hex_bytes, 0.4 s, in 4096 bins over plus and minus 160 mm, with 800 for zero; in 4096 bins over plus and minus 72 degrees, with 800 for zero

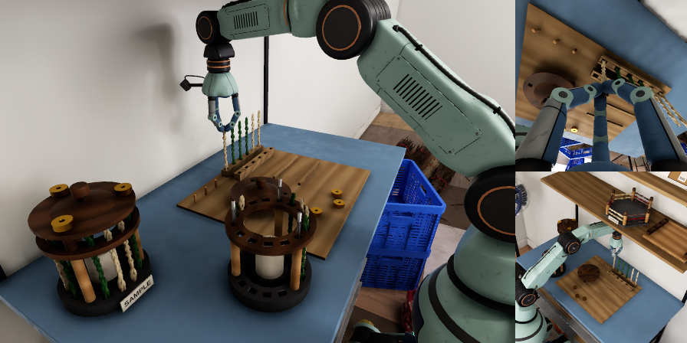R -99 292 822, 0 100 0, 50 0 87, 2, tips 0 -6 145, 9 4 146, -11 5 146. Base. Camera 1258, 0 47 88, 100 0 0

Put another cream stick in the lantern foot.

7F67FC6328008017F9FFF800800800800800800800800800800800800
